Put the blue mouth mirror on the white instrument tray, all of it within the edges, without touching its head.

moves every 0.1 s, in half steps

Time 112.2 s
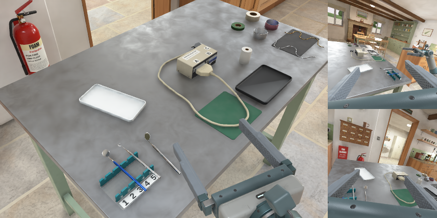C544 R522603339465511593593489536128e532663228 L375592362596511525527463411128e264631291

R500498498500500500487 L500498498
R492506508494496500500
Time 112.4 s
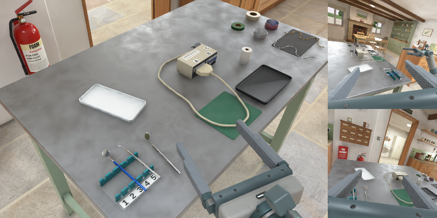C544 R522603339465511593593489536115e532663228 L375592362596511525527463411128e264630291

R482516524484490498488
R464532544472484496500
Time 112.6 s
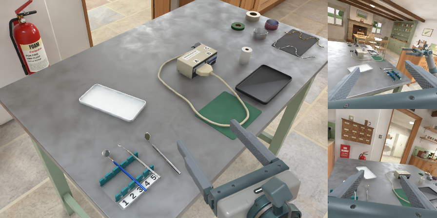C544 R520604342462516591591490539103e535662229 L375592362596511525527463411128e264630291

R447548561464478496487
R429560563460476496500
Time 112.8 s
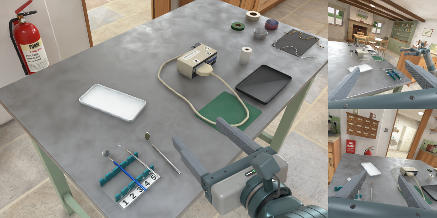C544 R516608347457526586588494546090e542656232 L375592362596511525527463411128e264630291

R417568555460474496488
R408572539458474494500
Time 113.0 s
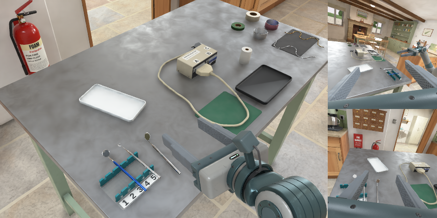C544 R509614352451536579585499553078e549651237 L375592362596511525527463411128e264630291

R404576523458476494487
R402580505458476494500
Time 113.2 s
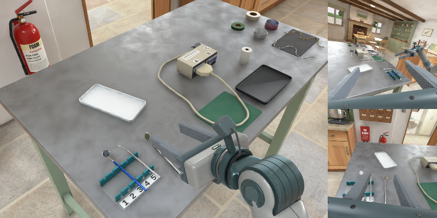C544 R500621354446546571581504559065e556645243 L375592362596511525527463411128e264630291

R402584491458476496488e557430555
R412582481458474496500
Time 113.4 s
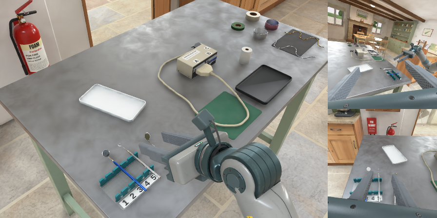C544 R492628354442555561576511564053e560639247 L375592362596511525527463411128e264630291

R424576477458474496487
R444564479462476496500
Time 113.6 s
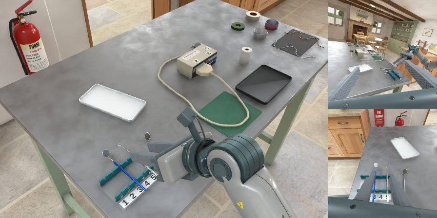C544 R486634352439562549572518567040e564633252 L375592362596511525527463411128e264631291

R462550482466478496500
R478532488476484498500
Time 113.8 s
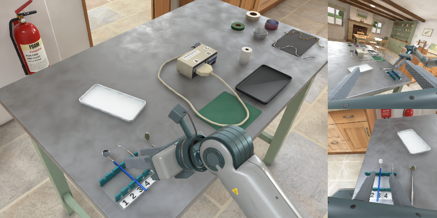C544 R483639351437567539568524570040e568627257 L375592362596511525527463411128e264630291

R490514492486492498500
R496504494
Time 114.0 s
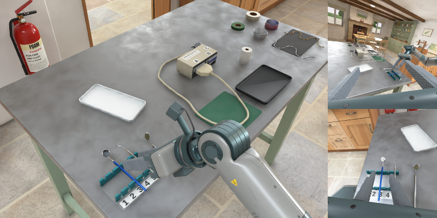C544 R482640350436569535566526570040e569624260 L375592362596511525527463411128e264630291

hold
hold
hold
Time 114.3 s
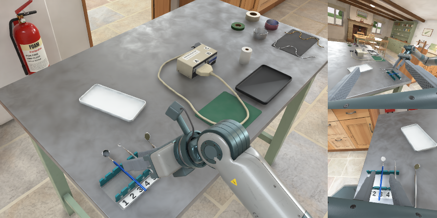C544 R482640350436569535566526570040e569623260 L375592362596511525527463411128e264630291

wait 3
R498496496
hold
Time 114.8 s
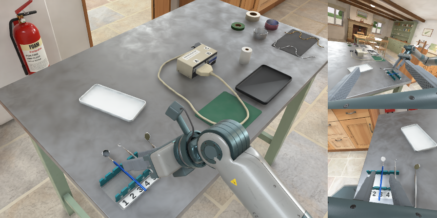C544 R482640350436569535566526570040e569623260 L375592362596511525527463411128e264631291

hold
hold
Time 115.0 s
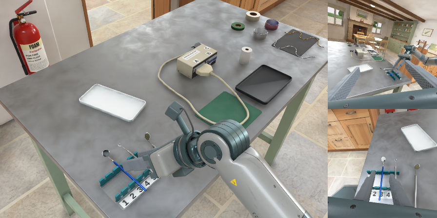C544 R482640350436569535566526570040e569623260 L375592362596511525527463411128e264631291

R498502498500500500482
R490520500500498500500
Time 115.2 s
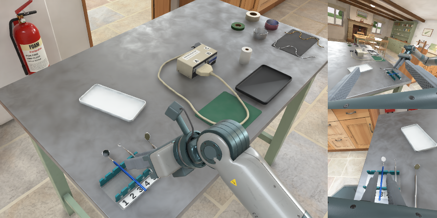C544 R482640350436569535566526570022e569623260 L375592362596511525527463411128e264631291

R482540504
R474554506
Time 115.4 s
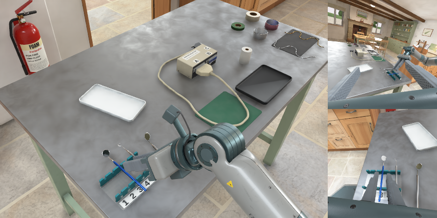C544 R480644350436569534566526571022e569624261 L375592362596511525527463411128e264631291

R474554506
R478542502
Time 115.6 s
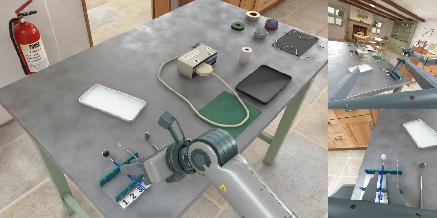C544 R478649351436569534566526571022e569625261 L375592362596511525527463411128e264630291

R486528500
R492512498
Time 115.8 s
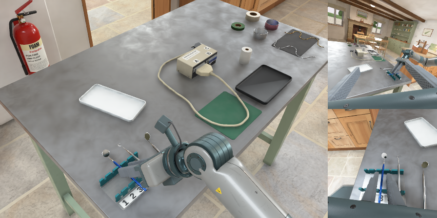C544 R477651351436569534566526571022e568626261 L375592362596511525527463411128e264630291

hold
hold
hold
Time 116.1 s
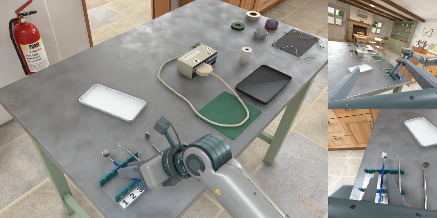C544 R477651351436569534566526571022e568627261 L375592362596511525527463411128e264630291

R500498498500500500478
hold
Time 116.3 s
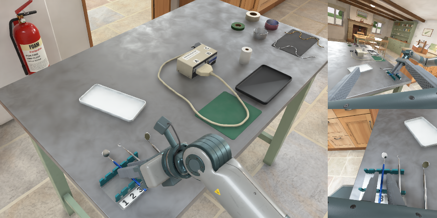C544 R477651351436569534566526571017e568627261 L375592362596511525527463411128e264630291

hold
hold
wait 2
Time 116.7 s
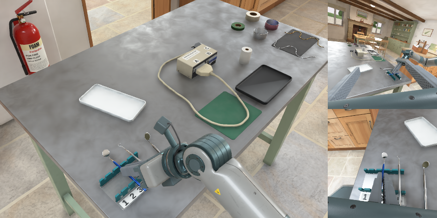C544 R477651351436569534566526571004e568627261 L375592362596511525527463411128e264630291

R500486498
R498472500e508478514
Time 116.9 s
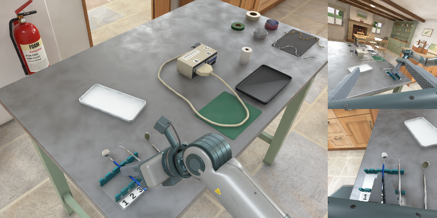C544 R477651351436569534566526571004e568626262 L375592362596511525527463411128e264631291

R496452514504496498500e516456536
R490440530506492496500e525434558
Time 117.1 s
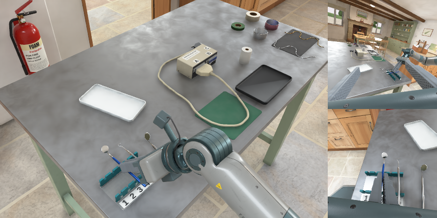C544 R476647352436569534565525571004e569624263 L375592362596511525527463411128e264630291

R488446544508490496500e529410568
R487460552506492496500
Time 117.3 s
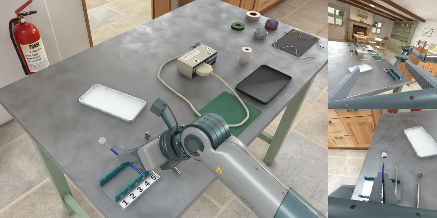C544 R475642356436569533563523574004e571617269 L375592362596511525527463411128e264630291

R487472554506494498500
R489478554506494498500e499472564
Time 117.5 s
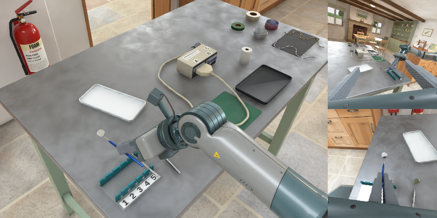C544 R474640361436570533562521575004e573609275 L375592362596511525527463411128e264630291

R489480560506494498500e479536568
R487484568506494496500e455588582
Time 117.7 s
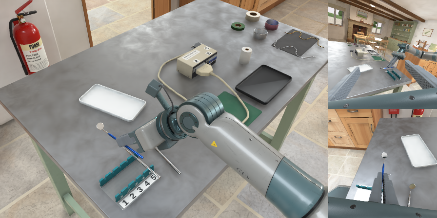C544 R473639366436569533561520577004e572609280 L375592362596511525527463411128e264630291

R481488578506492496500e441606595
R477490590508492496500e433592607
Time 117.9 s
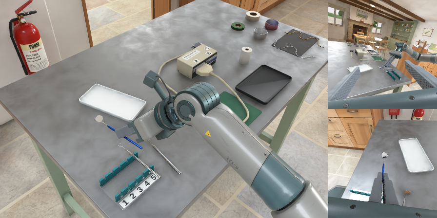C544 R472638373436570533559518579004e568618288 L375592362596511525527463411128e264630291

R473494606508490494500
R471498618510490494500
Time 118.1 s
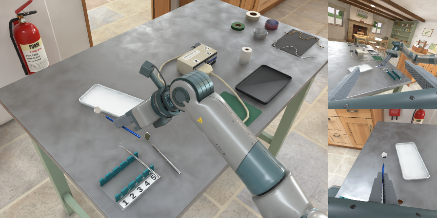C544 R470638382436570532557515581004e562625297 L375592362596511525527463411128e264630291

R469504626510490494500
R469512628510490494500
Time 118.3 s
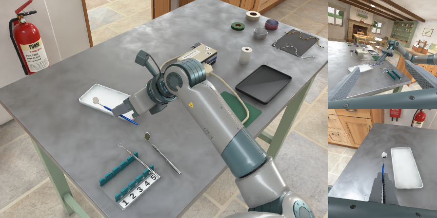C544 R467638393436570531554512583004e555628307 L375592362596511525527463411128e264630291

R469520628510490494500
R471528622512490492500
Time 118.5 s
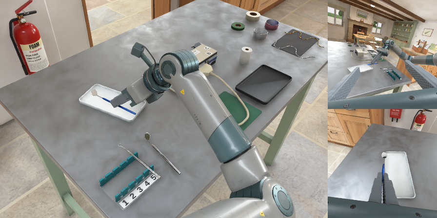C544 R464640404436570531551510585004e549630316 L375592362596511525527463411128e264630291

R475538614512490492500
R481546594512490492500
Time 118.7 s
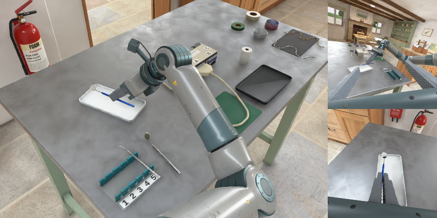C544 R462643413436571531549506587004e542631323 L375592362596511525527463411128e264630291

R487552568512490494500
R492546538510492494500
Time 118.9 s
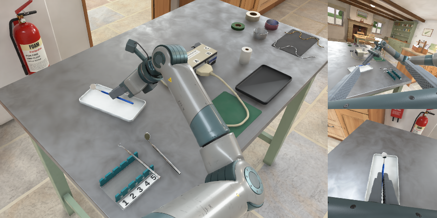C544 R460648419437571531546502589004e538632327 L375592362596511525527463411128e264630291

R498530516
R500514504
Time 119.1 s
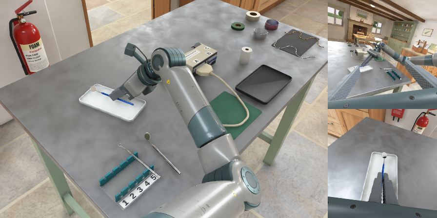C544 R460650420437571531545500590004e537633328 L375592362596511525527463411128e264630291

hold
hold
hold
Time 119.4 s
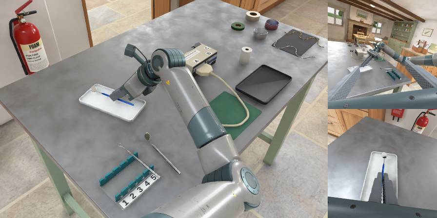C544 R460651421437571531545500589004e536634328 L375592362596511525527463411128e264630291

R500514498
R500528498
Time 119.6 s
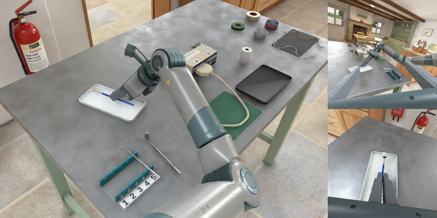C544 R460651421437571531545500589004e536634328 L375592362596511525527463411128e264630291

R500530496
R500520498
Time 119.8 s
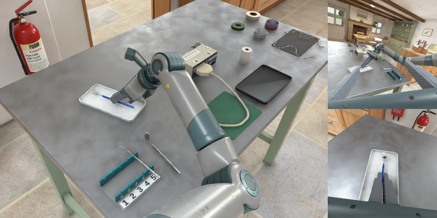C544 R460654421437571531545500589004e536635327 L375592362596511525527463411128e264630291

hold
hold
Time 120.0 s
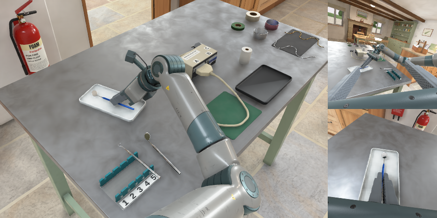C544 R460655421437571531545500589004e536636326 L375592362596511525527463411128e264630291

hold
R500498498500500500520
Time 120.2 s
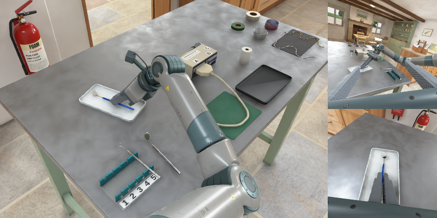C544 R460656421437571531545500589004e536636326 L375592362596511525527463411128e264630291

hold
hold
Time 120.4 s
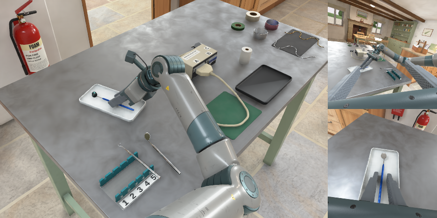C544 R460656421437571531545500589024e536636326 L375592362596511525527463411128e264630291

hold
R502494498
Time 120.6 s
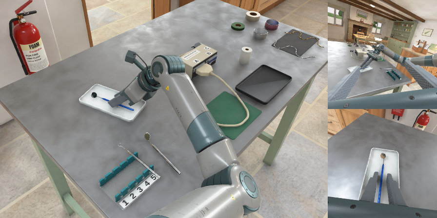C544 R460656421437571531545500589024e536636326 L375592362596511525527463411128e264630291

R502476496
R506450496502502502500
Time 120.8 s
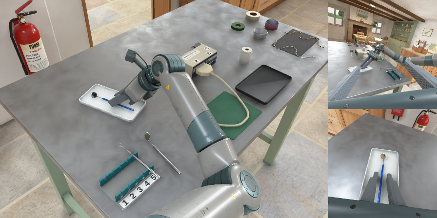C544 R460654420437571531545500589024e536635327 L375592362596511525527463411128e264630291

R514420492504510504500e514480500
R526400486504518508523e526478488
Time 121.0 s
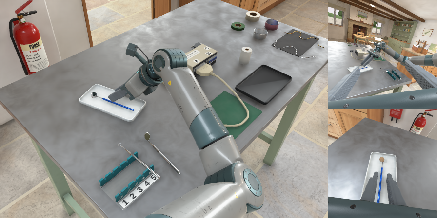C544 R462647420437570534547500588024e538634327 L375592362596511525527463411128e264630291

R536392482506524510500
R542396478506524510540
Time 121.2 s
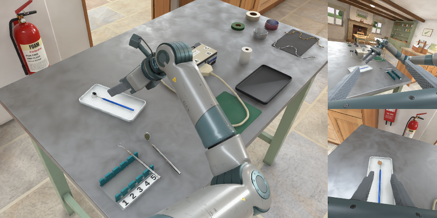C544 R465638419438568540554500584062e540631325 L375592362596511525527463411128e264630290

R540412480506520510522
R534432482504514508500
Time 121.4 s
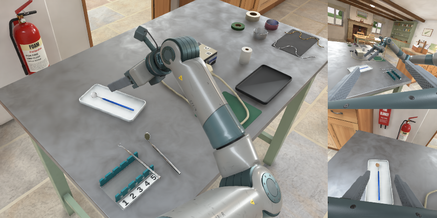C544 R468631417439565545559500581069e544629323 L375592362596511525527463411128e264630290

R522458488502508504500
hold
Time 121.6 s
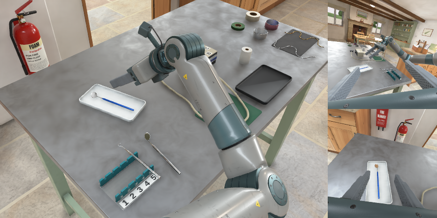C544 R470627416439564546560500580069e546628321 L375592362596511525527463411128e264630290

hold
hold
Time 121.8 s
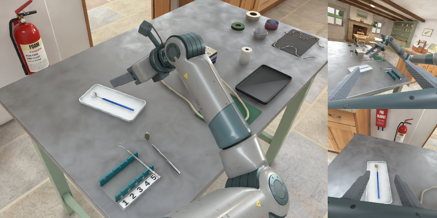C544 R470627416439564546561500580069e547627321 L375592362596511525527463411128e264630290

hold
hold
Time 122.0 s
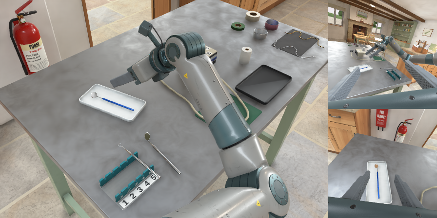C544 R470627416439564546561500580069e547627321 L375592362596511525527463411128e264630290

hold
hold
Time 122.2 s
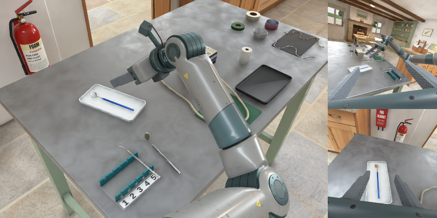C544 R470627416439564546561500580069e547627321 L375592362596511525527463411128e264630290

hold
hold
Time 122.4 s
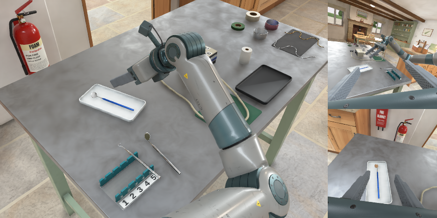C544 R470627416439564546561500580069e547627321 L375592362596511525527463411128e264630290

done
